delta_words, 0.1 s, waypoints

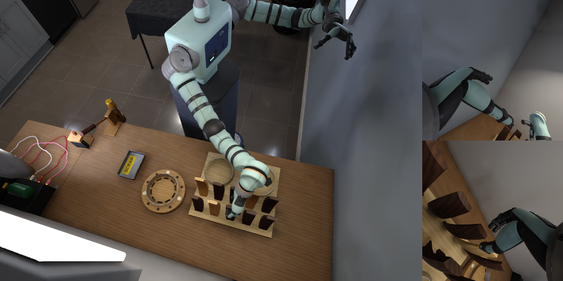R 30 843 184, -32 92 23, -26 15 -95, 34, tips 13 16 105, 18 63 105, 4 63 105. L 362 512 597, -59 22 -78, -77 15 62, 81, tips 13 10 103, 18 -89 104, 3 -89 105. Base. Camera 1115, -5 88 48, 100 5 0

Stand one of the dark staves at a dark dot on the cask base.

R left 1 down 17 tipaway 0 close 2t500502499i500498500m500498500 L near 1 tipaway 0 B500500501
